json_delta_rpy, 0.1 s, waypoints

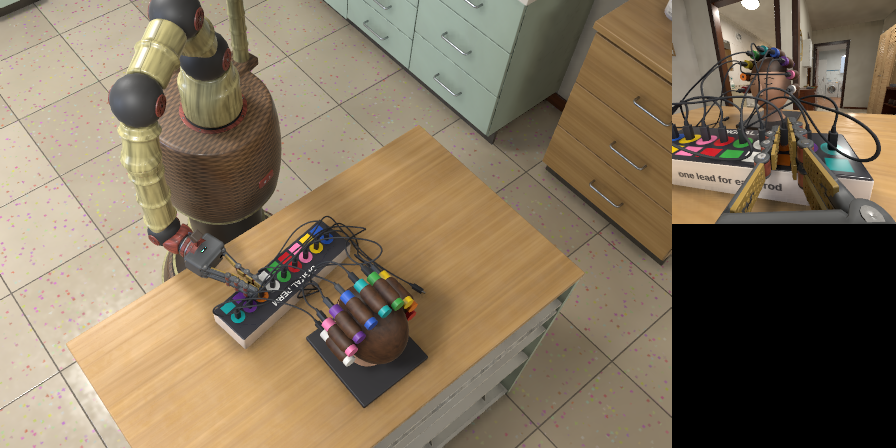R 435 -333 933, 100 4 -4, 4 -100 1, 12. Base. Camera 1041 -910 2437, -31 46 -83, 81 58 2

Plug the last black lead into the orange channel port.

{"arm": {"position": {"x": 1.2, "y": 1.1, "z": -4.9}, "rotation": {"roll": 0.3, "pitch": 1.0, "yaw": -0.2}, "grip": 0.00}, "base": {"forward": -0.1, "left": -0.5, "turn_left": 0.0}}
